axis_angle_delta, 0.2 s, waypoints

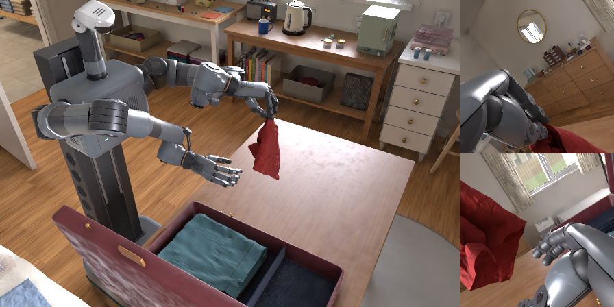R 511 131 203, 49 79 -37, 86 -50 9, 64, tips 17 7 123, 27 87 125, 6 87 125, -16 87 121. L 608 199 415, 40 27 -87, -73 -48 -48, 0, tips 14 -37 124, 24 -50 125, 6 -50 125, -13 -47 121. Base. Camera 1116 -671 1054, -48 62 -62, 80 60 -2

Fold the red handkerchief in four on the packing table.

right position: 0.5 0.5 -0.3; rotation: 0.81 0.04 -0.58 5.2; thumb: 0.0 0.0 0.0; index: 0.0 0.0 0.0; middle: 0.0 0.0 0.0; ring: 0.0 0.0 0.0
left position: -0.1 -0.3 0.5; rotation: -0.15 0.14 0.98 2.6; thumb: 0.7 -3.6 -1.7; index: -0.2 2.1 -1.0; middle: 0.0 1.1 -0.5; ring: 0.0 0.0 0.0
base: 0.0 0.0 0.0
